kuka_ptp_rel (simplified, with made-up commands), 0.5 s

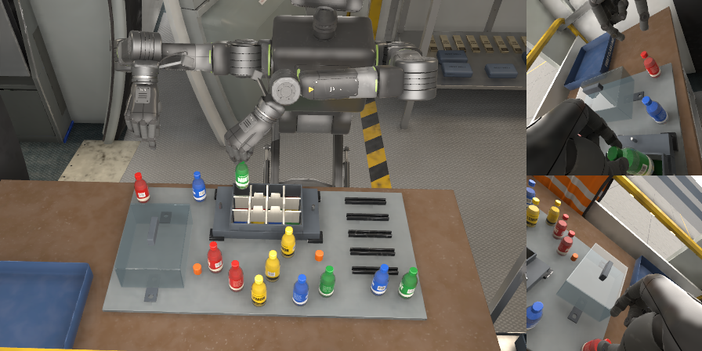R joints 124 90 -78 115 -91 88 -155, 399 -428 214, 6 0 -100, 100 0 6, 20, tips 15 23 125, 15 71 125, 6 44 75, -10 40 66, -22 39 60. L joints 125 -2 -94 85 98 -53 32, 424 -217 176, 2 -3 -100, -50 87 -4, 4, tips 16 -32 124, 16 -56 126, 6 -45 63, -10 -43 56, -22 -42 51. Torso joints 203. Base. Camera 1336 -132 1087, -69 -2 -73, -3 100 0

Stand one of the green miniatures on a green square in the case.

R: PTP_REL {A1 0.03, A2 0.04, A3 0.05, A4 0.08, A5 0.02, A6 0.05, A7 0.03}
R: GRIP(19.7)
L: PTP_REL {A1 -8.87, A2 -0.01, A3 0.39, A4 3.72, A5 -12.05, A6 -0.40, A7 5.28}
L: GRIP(0.0)
